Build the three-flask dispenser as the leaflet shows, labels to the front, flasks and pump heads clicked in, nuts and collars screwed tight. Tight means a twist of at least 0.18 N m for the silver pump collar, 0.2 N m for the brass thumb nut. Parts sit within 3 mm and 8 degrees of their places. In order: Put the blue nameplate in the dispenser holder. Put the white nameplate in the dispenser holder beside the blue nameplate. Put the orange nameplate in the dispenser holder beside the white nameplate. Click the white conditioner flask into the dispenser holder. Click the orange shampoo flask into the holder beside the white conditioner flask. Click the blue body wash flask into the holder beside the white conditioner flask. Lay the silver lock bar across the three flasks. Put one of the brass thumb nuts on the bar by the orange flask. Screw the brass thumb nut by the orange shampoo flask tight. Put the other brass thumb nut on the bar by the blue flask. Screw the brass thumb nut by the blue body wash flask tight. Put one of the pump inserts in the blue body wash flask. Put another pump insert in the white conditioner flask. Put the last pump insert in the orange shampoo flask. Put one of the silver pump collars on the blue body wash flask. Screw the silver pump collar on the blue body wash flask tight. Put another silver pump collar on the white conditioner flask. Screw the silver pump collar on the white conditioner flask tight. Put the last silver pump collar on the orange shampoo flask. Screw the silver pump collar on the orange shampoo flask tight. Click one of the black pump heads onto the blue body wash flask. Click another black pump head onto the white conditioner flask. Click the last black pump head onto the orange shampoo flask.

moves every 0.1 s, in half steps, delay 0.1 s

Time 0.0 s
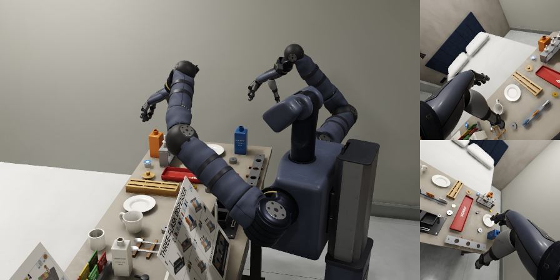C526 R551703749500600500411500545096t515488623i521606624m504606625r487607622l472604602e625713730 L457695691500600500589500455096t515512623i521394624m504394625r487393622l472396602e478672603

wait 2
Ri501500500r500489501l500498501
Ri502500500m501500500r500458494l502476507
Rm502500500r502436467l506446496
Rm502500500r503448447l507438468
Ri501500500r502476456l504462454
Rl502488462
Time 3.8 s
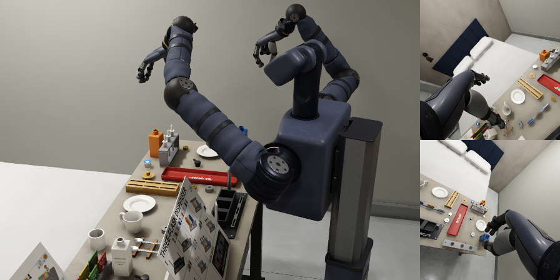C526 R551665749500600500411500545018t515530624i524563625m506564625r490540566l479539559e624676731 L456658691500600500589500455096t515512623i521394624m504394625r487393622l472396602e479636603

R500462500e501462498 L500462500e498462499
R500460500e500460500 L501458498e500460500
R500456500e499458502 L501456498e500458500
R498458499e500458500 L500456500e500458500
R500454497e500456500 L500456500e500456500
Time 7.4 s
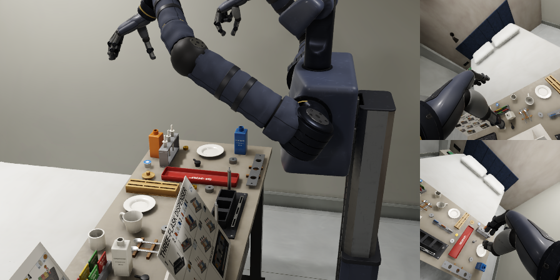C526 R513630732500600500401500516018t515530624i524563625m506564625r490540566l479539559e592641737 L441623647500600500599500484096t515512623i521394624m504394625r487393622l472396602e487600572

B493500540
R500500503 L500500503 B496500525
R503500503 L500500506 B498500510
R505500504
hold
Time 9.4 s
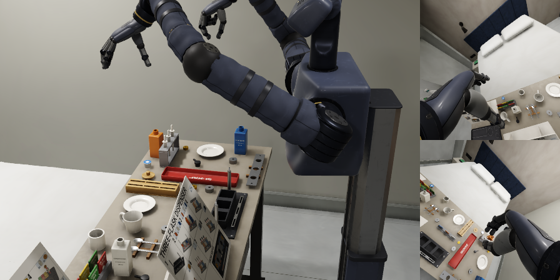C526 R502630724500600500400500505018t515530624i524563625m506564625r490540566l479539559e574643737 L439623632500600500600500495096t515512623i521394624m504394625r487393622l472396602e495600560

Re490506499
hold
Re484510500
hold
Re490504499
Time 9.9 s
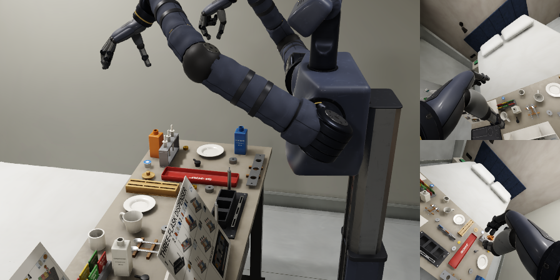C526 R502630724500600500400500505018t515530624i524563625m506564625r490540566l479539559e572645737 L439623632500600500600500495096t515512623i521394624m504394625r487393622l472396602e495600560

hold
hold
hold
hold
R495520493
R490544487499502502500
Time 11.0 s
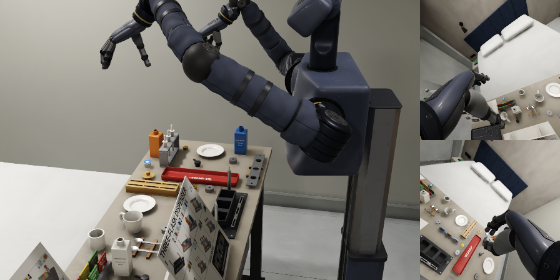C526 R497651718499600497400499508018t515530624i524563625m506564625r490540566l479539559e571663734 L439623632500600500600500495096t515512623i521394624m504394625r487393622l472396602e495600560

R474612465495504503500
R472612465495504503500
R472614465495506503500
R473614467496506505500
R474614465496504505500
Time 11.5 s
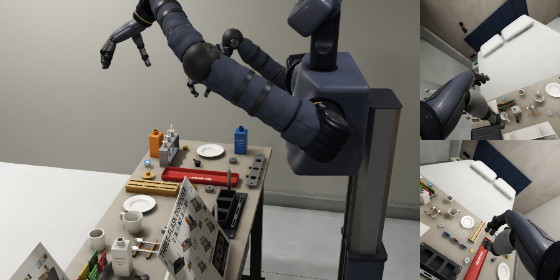C526 R490682708496600492401497513018t515530624i524563625m506564625r490540566l479539559e577684724 L439623632500600500600500495096t515512623i521394624m504394625r487393622l472396602e495600560

R474614465495504503500
R473614467495504503500
R473614467496506505500
R473614467496506505500
R473614467496504505500
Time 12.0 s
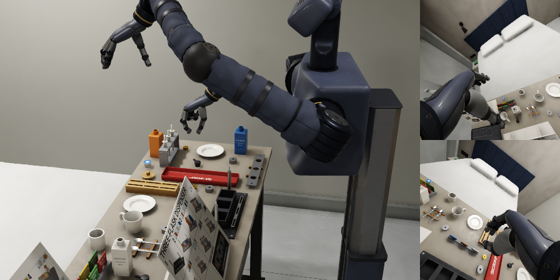C526 R483710700493599488401495516018t515530624i524563625m506564625r490540566l479539559e583698712 L440623632500600500600500495096t515512623i521394624m504394625r487393622l472396602e495600560

R472614468495504503500
R472614468495506503500
R472614468496506505500
R473614467496504505500
R475612468496504505500
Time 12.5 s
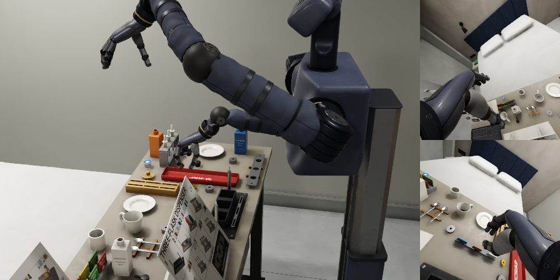C526 R475744690489598483403492522018t515530624i524563625m506564625r490540566l479539559e583710697 L439623632500600500600500495096t515512623i521394624m504394625r487393622l472396602e495600560

R476604472496504505500
R480592480497504503500
R489570491
R497548497
R500526500
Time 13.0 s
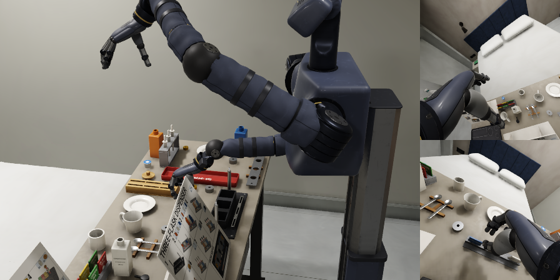C526 R469770683486597481403491524018t515530624i524563625m506564625r490540566l479539559e579716686 L439623632500600500600500495096t515512623i521394624m504394625r487393622l472396602e495600560

hold
hold
hold
hold
R499514489499502502500
R497528479t500504500i500497500m500495500
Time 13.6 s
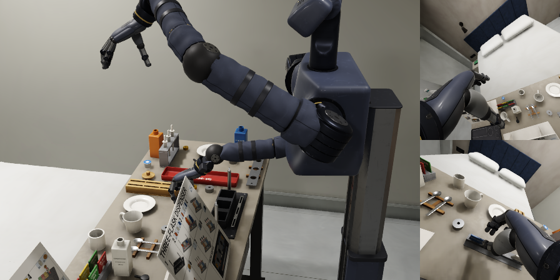C526 R469773683486597481404490525018t515530624i524563625m506564625r490540566l479539559e579716685 L439623632500600500600500495096t515512623i521394624m504394625r487393622l472396602e495600560

R496534481t500505500
R498532490t500505500i500496501m500494500
R500522497t500505500i500496501m500494500
Rt500504500i500495500m500494500
Rt500505500i500493500m500494500
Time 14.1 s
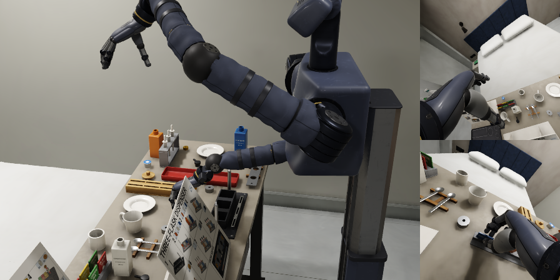C526 R468781679485597480404490526009t515535624i524560626m506558626r490540566l479539559e577718681 L439623632500600500600500495096t515512623i521394624m504394625r487393622l472396602e495600560

Rt500505500i500493500m500495500
Rt500502499i500498499m500498498
Rt501508497i499497498m500495497r500500499
Rt501516493i498495496m500493495r500500497l500500498
Rt502520492i498493496m499491495l501500497
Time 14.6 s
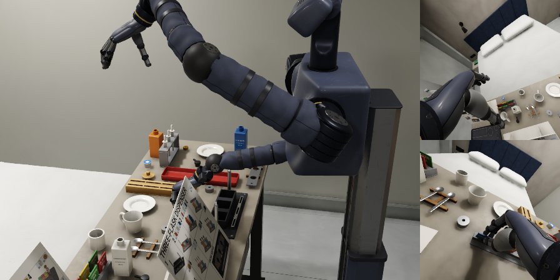C526 R468781679485597480404490526001t515538625i524554626m506554626r490540566l479539559e577718681 L439623632500600500600500495096t515512623i521394624m504394625r487393622l472396602e495600560

R500496500t502518493r500500497
R501480498i498492497m499490495r500500497l501501497
R503462500r500500497
R504440501r500500497l500500498
R509426505r500500497l500500498
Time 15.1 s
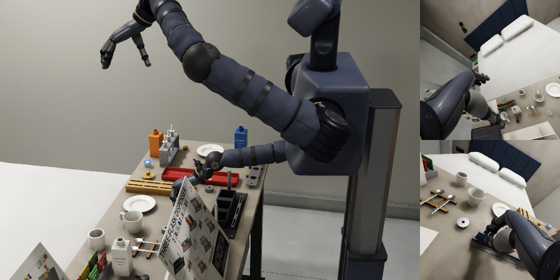C526 R468777679485597481404490525000t515540624i523554625m507553625r490540562l479540555e578718681 L439623632500600500600500495096t515512623i521394624m504394625r487393622l472396602e495600560

R528432513
R553448524499500502500r500501497l500501498
R578470535500498503500
R596486544
R603494548500498503500
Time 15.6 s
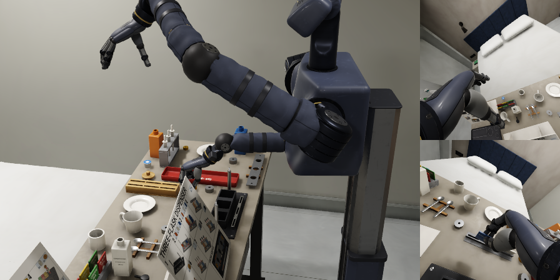C526 R479762684484597481404489525000t516540624i523554625m507553625r490541558l479540552e591713688 L439623632500600500600500495096t515512623i521394624m504394625r487393622l472396602e495600560

R605496547t501517493i499492497r500501499l500501499
R605496547500498500500e588426535
R602498547500496500500e581416537
R598500546500496503500r499501499l500501500e567408541
R589508541e549408544
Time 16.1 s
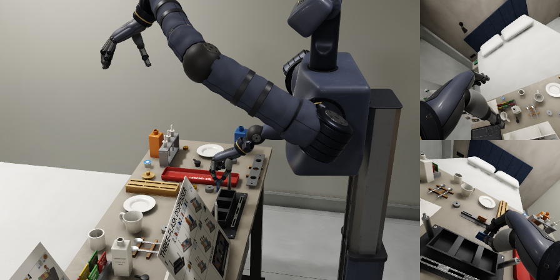C526 R508760697482597481404487523000t516540624i524554625m507553625r490542557l478541551e616694698 L439623632500600500600500495096t515512623i521394624m504394625r487393622l472396602e495600560

R568532531e519434540
R546552520
R524554512
R509542505
R500522500
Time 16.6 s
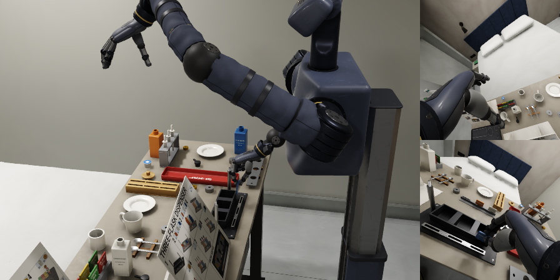C526 R524769705481596481404486522000t516540624i524554625m507553625r489542556l478542551e620679708 L440623632500600500600500495096t515512623i521394624m504394625r487393622l472396602e495600560

hold
hold
hold
R501500498503500500500
R503504497505498497500
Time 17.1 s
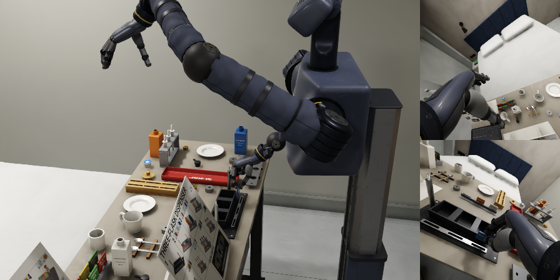C526 R524772705482596481404486522000t516540624i524554625m507553625r489542556l478542551e619680708 L440623632500600500600500495096t515512623i521394624m504394625r487393622l472396602e495600560

R504506495510498495500
R505506494511498493500
R506506492512498492500
R506506492514498493500
R505508494516500493500
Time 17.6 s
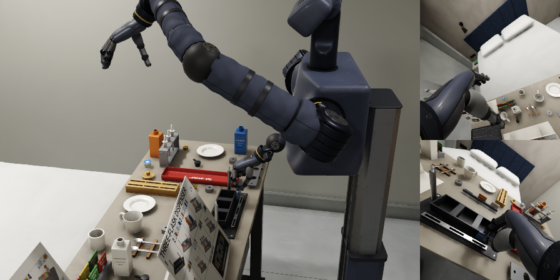C526 R525774704487598489403489520000t516540624i524554625m507553625r489542556l478542551e622686699 L439623632500600500600500495096t515512623i521394624m504394625r487393622l472396602e495600560

R502508491518500494500
R498508493517500496500
R500510494510500498500
R498510496
R500510497
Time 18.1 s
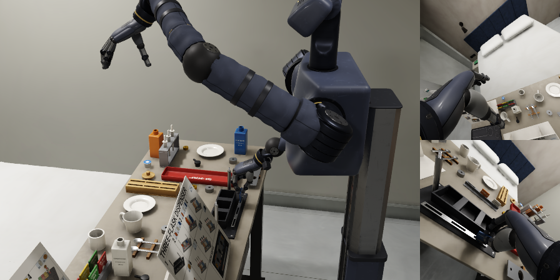C526 R526776703491600502402491518000t516540624i524554625m507553625r489542556l478542551e624695686 L439623632500600500600500495096t515512623i521394624m504394625r487393622l472396602e495600560

R500506497496500502500
R500504500487500502500
R502506507482500503500
R502508510482500506500
R502508507483500504500
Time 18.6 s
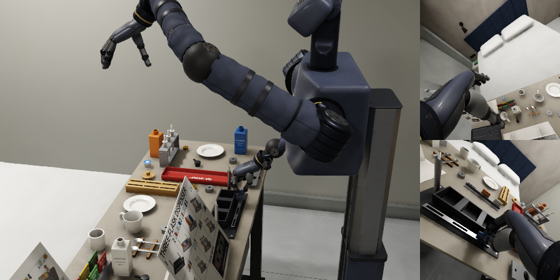C526 R526778702490599496402491519000t516540624i524554625m507553625r489542556l478542551e623692692 L439623632500600500600500495096t515512623i521394624m504394625r487393622l472396602e495600560

R502510507485500503500
R502510504
R500508503
R500504500t502517493i498493497m498489494
hold
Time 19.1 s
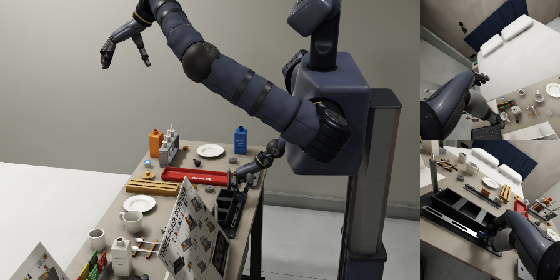C526 R526780704487598485402490520000t516540624i524554625m507553625r489542556l478542551e618686704 L439623633500600500600500495096t515512623i521394624m504394625r487393622l472396602e495600560

hold
Rm500490495
Rt501512496i499495499m500493497
R500500500t500504499i500499500m500498499
R500498500t500499500i500501500m499501500
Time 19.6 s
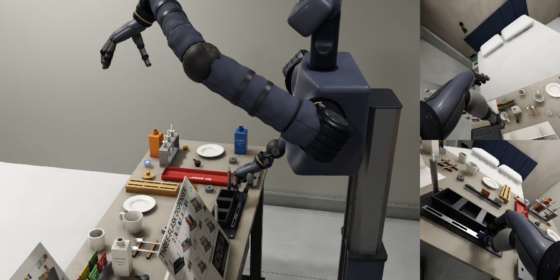C526 R526780704487598485402490520000t516540624i523555625m506553625r489542556l478542551e618686705 L439623632500600500600500495096t515512623i521394624m504394625r487393622l472396602e495600560

Rt500498500i500502500m500502500
Rt500497500i500503500m500503500
Rt500497500i500504500m500504500
Rt500497500i500503500r500500501
Rm500503500r500498503l500500503
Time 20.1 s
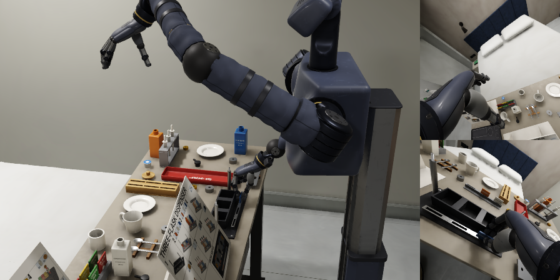C526 R526780704487598485402490520006t515536624i524558625m505557626r489542556l478542551e618686704 L439623632500600500600500495096t515512623i521394624m504394625r487393622l472396602e495600560

Rm501503500r501497503
Rt500499500m501503500r500498503l500499501
Rr500500502l500499501
R500496500m500503500
R500480500r500501501
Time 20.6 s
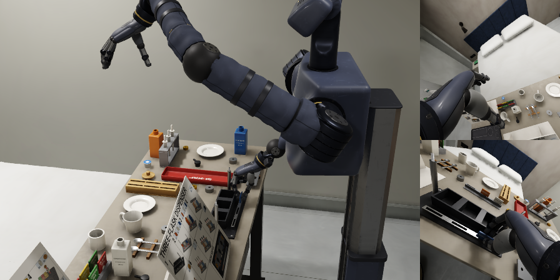C526 R526780704487598485402490520010t515534624i524560626m506560625r490540560l478541554e618686704 L439623632500600500600500495096t515512623i521394624m504394625r487393622l472396602e495600560

R498460499m500501500r500500502l501500501
R497440500m500499500l501500502
R490428502t500499500r500499503l501498503
R475430508i500501500r500500502l501498503
R457440514501500498500t500496500i500503500m500502500r500500502l501499503
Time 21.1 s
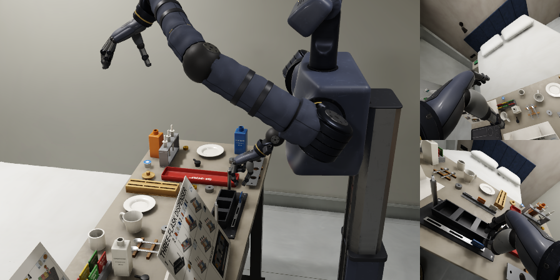C526 R525766704487598485402490520011t515534624i524560626m506561625r490540563l478540557e623681703 L440623632500600500600500495096t515512623i521394624m504394625r487393622l472396602e495600560

R435462518504500495500t500497500r500500502l500500502
R418486522508502494500r500500502l500500502
R406512525511504491500i500501500
R400530528511504491500
R399536530512502492500
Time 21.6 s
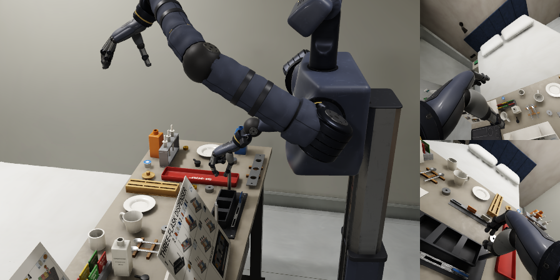C526 R504762710493599491402495521017t515531624i524563625m506563625r490540566l479539560e611691706 L439623632500600500600500495096t515512623i521394624m504394625r487393622l472396602e495600560

R401536527511502493500
R408534525508502494500
R422528521507502495500
R445520516505502497500
R464514509504502498500
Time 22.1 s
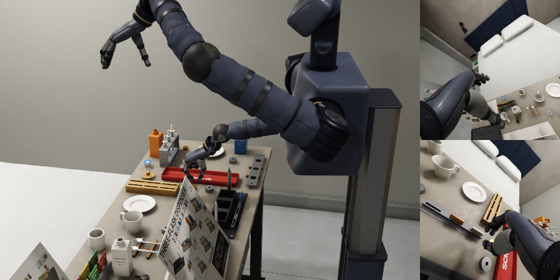C526 R480771718499600499403500522017t515531624i524563625m506563625r490540566l479539560e584703706 L439623632500600500600500495096t515512623i521394624m504394625r487393622l472396602e495600560

R483506504
hold
hold
hold
R498510493
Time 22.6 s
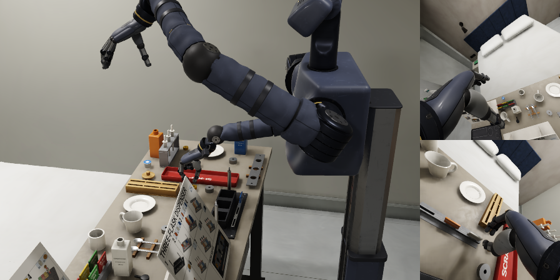C526 R477772719500600500403500523017t515531624i524563625m506563625r490540566l479539560e578705705 L440623632500600500600500495096t515512623i521394624m504394625r487393622l472396602e495600560

R497522485500498500500
R497528482
R497530485t500503500i500495500m500496500
R499530492t500504500
R500524497t500504500i500494500m500495500
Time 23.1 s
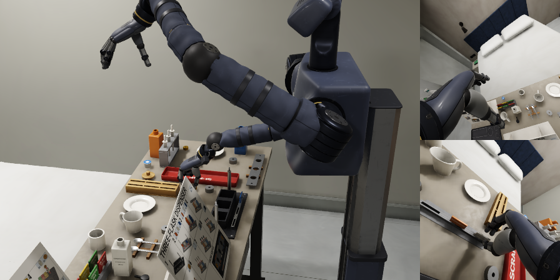C526 R476779715500600500402500522014t515532624i524561626m506561625r490540566l479539560e577707702 L439623632500600500600500495096t515512623i521394624m504394625r487393622l472396602e495600560

R501514498t500504500i500494500m500495500
Rt500503500i500494500m500495500
R500500500t500503500i500494499m500495500
Rt500504500m500495500
Rt500502499m500499499
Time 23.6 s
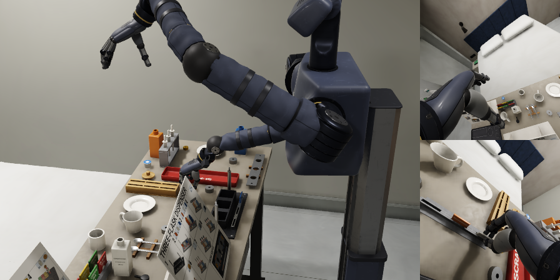C526 R476781715500600500403500522002t515536624i524553626m506554625r490540566l479539560e576708701 L439623632500600500600500495096t515512623i521394624m504394625r487393622l472396602e495600560

Rt501509497i499495498m500497498r500500498l500500498
Rt502516494i498492497m500495496r500500497l501500497
Rt502518493i497491496m500493496
R500496500i497490496r500500497l501501497
R501482498r500500497
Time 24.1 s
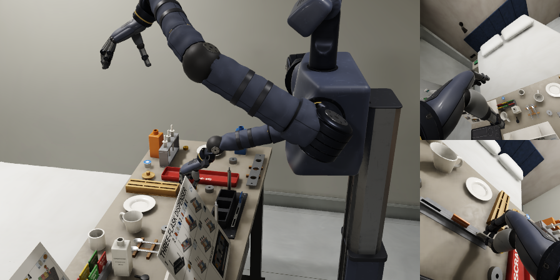C526 R476781715500600500403500522000t516538624i524552625m506553624r490540563l479539557e576708701 L439623632500600500600500495096t515512623i521394624m504394625r487393622l472396602e495600560

R501462498l500500498
R505442497r500500497l500500498
R516432490e529488512
R542446472500502500500r500501497l500501498e552494497
R567468455500504500500
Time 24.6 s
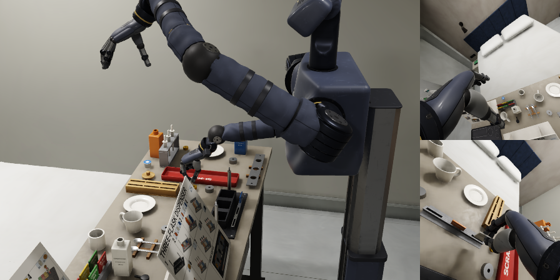C526 R479768714499600500403499523000t515539623i524552625m507553624r490540559l479540554e580706704 L439623632500600500600500495096t515512623i521394624m504394625r487393622l472396602e495600560

R583480442499504502500
R591482438500506503500t502516494r500501498l500501498
R594484438502506501500
R593486437500506500500
R587492440499506502500r499502499
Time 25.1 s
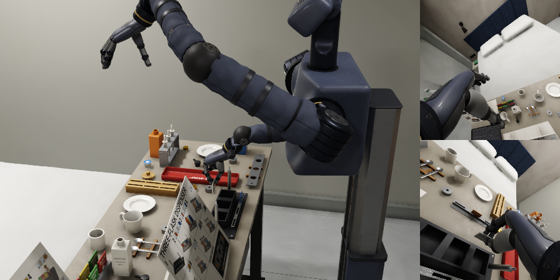C526 R502762698498600501404498527000t515539623i524552625m507553624r490541556l478541551e604704694 L440623632500600500600500495096t515512623i521394624m504394625r487393622l472396602e495600560

R579500446499506502500
R562524458500504500500
R543548471
R521552484
R507542495
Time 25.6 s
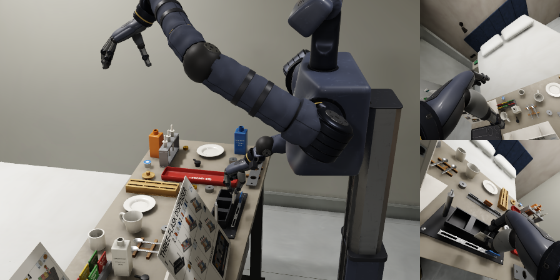C526 R519768687497600501405497531000t515539623i524552625m507553624r490543556l478542551e621701679 L440623632500600500600500495096t515512623i521394624m504394625r487393622l472396602e495600560

R500522500
R500506500
hold
hold
hold
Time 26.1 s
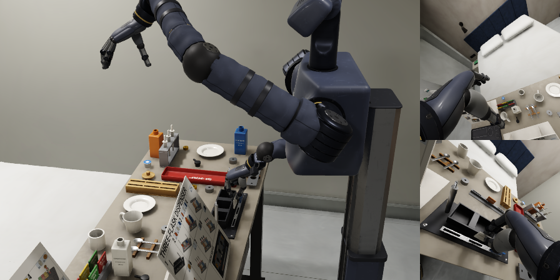C526 R520772686497600501405497531000t515539623i524552625m507553624r490543556l478542551e621702677 L439623632500600500600500495096t515512623i521394624m504394625r487393622l472396602e495600560

R500500500
R503504497503498500500
R504508495506496500500
R507508495507494498500
R508508494507494498500
R508508494507494498500
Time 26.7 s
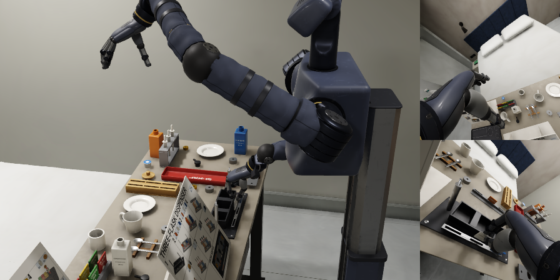C526 R520773686498600504404497528000t515539623i524552625m507553624r490543556l478542551e621702676 L439623632500600500600500495096t515512623i521394624m504394625r487393622l472396602e495600560

R504508493513496498500
R499510492518500497500e496514465
R498510493515500497500e494514474
R498510496e495508488
R500512497e497504495
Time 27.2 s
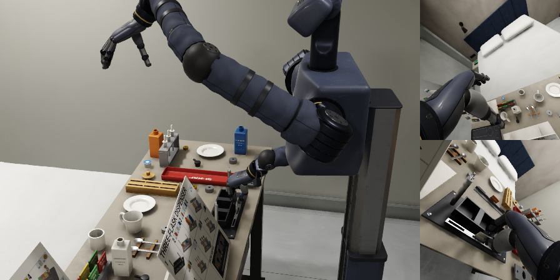C526 R521776684500599515403496525000t515539623i524552625m507553624r490543556l478542551e621704670 L439623632500600500600500495096t515512623i521394624m504394625r487393622l472396602e495600560

R501510496497500500500e497502500
R500498500500500500500
Rt504516494m499492496
hold
hold
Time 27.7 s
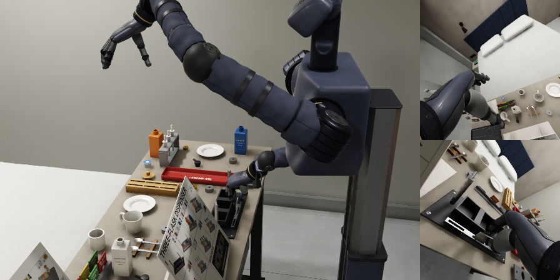C526 R521776685500599517403496525000t515539623i524552625m507553625r490543556l478542551e621704669 L439623632500600500600500495096t515512623i521394624m504394625r487393622l472396602e495600560

hold
hold
R500488500
R499478502497500500500
R497482510479500503500
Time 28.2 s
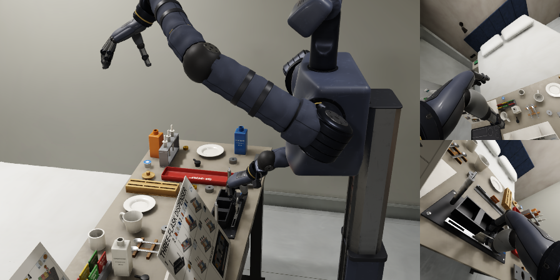C526 R521775685500599517403495525000t515539623i524552625m507553625r490543556l478542551e621704670 L439623632500600500600500495096t515512623i521394624m504394625r487393622l472396602e495600560

R493492518464500506500
R493496515472500505500
R496498507
hold
hold
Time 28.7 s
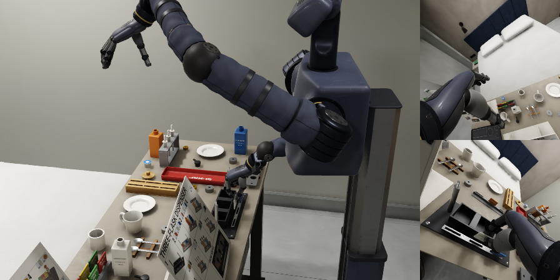C526 R519773687496600498403497525000t515539623i524552625m507553625r490543556l478542551e621699683 L439623633500600500600500495096t515512623i521394624m504394625r487393622l472396602e495600560

hold
hold
R503504500503500500500
R505506497508502499500
R508506494511502499500
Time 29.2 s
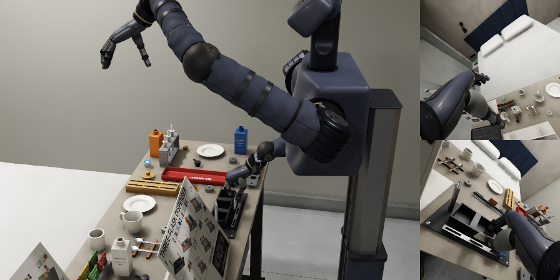C526 R519773686496600499403497525000t515539623i524552625m507553625r490543556l478542551e621700683 L439623632500600500600500495096t515512623i521394624m504394625r487393622l472396602e495600560

R508506491513502500500t505516494
R508506491513502500500
R505508491514502499500e502510460
R501510493518502497500e496512468
R500510494517500496500e494510479
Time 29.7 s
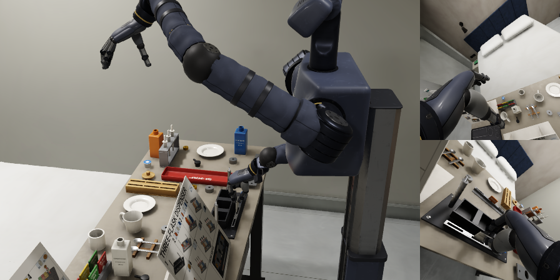C526 R521775685497599511404494527000t516539624i524552625m507553624r490543556l478542551e622702672 L439623632500600500600500495096t515512623i521394624m504394625r487393622l472396602e495600560

R498510496510500498500e494506495
R500510497e495504503
R498508499499500502500e498500506
R500504497494500500500
R502504501489500501500
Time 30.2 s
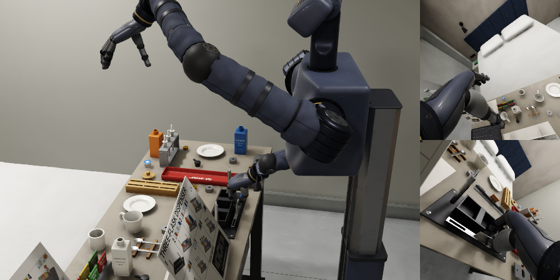C526 R521778684498598518404494527000t516539624i524552625m507553624r490543556l478542551e621704670 L439623632500600500600500495096t515512623i521394624m504394625r487393622l472396602e495600560

R502506507483500504500
R501506508482500506500
R501508508483500504500
R502508507485500503500
R502510504
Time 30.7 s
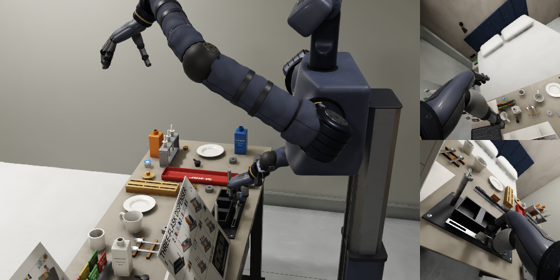C526 R521779685496600505404494527000t516539624i524552625m507553624r490543556l478542551e621701678 L439623632500600500600500495096t515512623i521394624m504394625r487393622l472396602e495600560

R502510501
hold
R500500500
R500500500
hold
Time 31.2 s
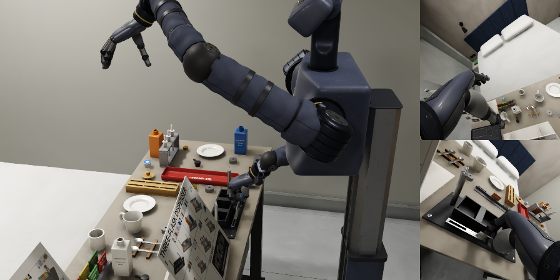C526 R522781685495600501404495528000t516539624i524552625m507553624r490543556l478542551e620700681 L440623632500600500600500495096t515512623i521394624m504394625r487393622l472396602e495600560

hold
hold
hold
R500498500t503513495i498493497m499494497
Rt501505498i499497499m499498499
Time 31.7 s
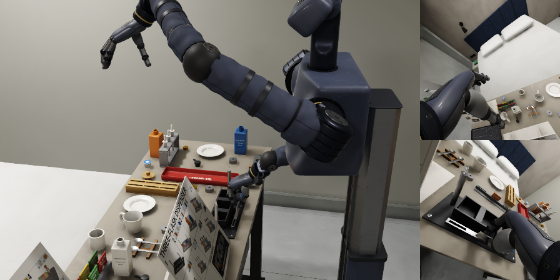C526 R522781685495600501404495528000t516539624i524552625m507553624r490543556l478542551e621700681 L439623632500600500600500495096t515512623i521394624m504394625r487393622l472396602e495600560

R500498500t500499500i500501500m500501500
Rt500498500i500502500m500502500
Rt500497500i500503500m501503500
Rt500496500i500504500m500504500
Rt500497500i500504500m500504500
